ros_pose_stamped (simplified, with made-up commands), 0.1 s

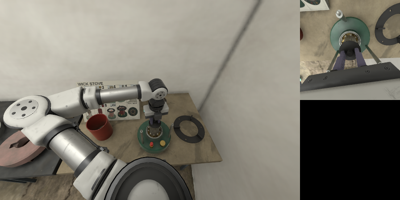R 548 -41 199, 1 0 -100, 21 -98 0, 30. Base. Camera 251 -3 666, 70 -3 -71, -4 -100 0
pose: {position: {x: 0.5480, y: -0.0411, z: 0.1990}, orientation: {x: -0.994, y: -0.105, z: -0.004, w: 0.001}}
gripper: {position: 0.0300}
base: {forward: 0.0000, left: 0.0000, turn_left: 0.000}

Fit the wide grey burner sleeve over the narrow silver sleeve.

pose: {position: {x: 0.5480, y: -0.0411, z: 0.2065}, orientation: {x: -0.994, y: -0.106, z: -0.004, w: 0.001}}
base: {forward: -0.0001, left: 0.0001, turn_left: 0.000}
